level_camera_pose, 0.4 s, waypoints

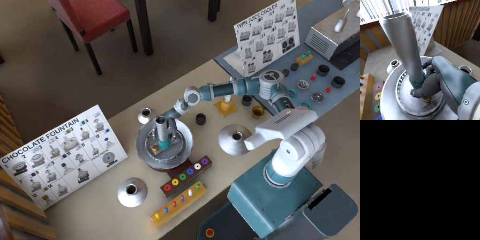R -103 1094 561, -11 71 -69, -99 0 16, 42, tips 15 7 125, 15 86 125, 6 43 68, -10 42 59, -22 41 53. Base. Camera 1222, -3 86 51, 100 3 0
R474773390489571431401500516042t500500500i500500500m500500500r500500500l500500500 B500500500

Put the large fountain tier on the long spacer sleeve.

R475771394489571431401500516044t499500500m500501506r500499505l501499505
